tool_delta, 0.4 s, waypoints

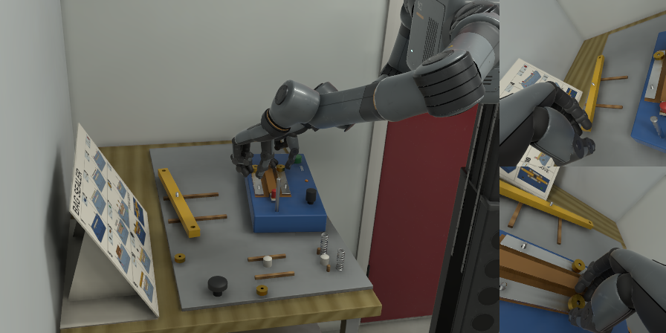R 110 745 1562, 0 100 1, -97 0 26, 22, tips 17 28 124, 25 67 124, 6 65 124, -14 43 56. L 30 632 1282, 1 100 0, 84 -1 -55, 12, tips 16 -33 124, 25 -61 125, 6 -61 124, -13 -40 67. Base. Camera 840, 1 44 90, 100 -3 0

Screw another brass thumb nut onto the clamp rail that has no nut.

R500499501500501404505t500497500i500501500m500504500r500499505 L499500501500500500501t500500500i500500500m500500500r500500499 B500500500
